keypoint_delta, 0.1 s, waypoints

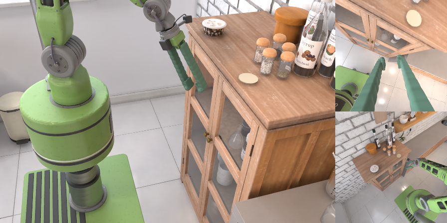R 110 643 964, 43 90 -1, 68 -33 -66, 44. Camera 1898, 1 62 78, 100 -2 0

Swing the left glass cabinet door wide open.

R510574537526492494528477505
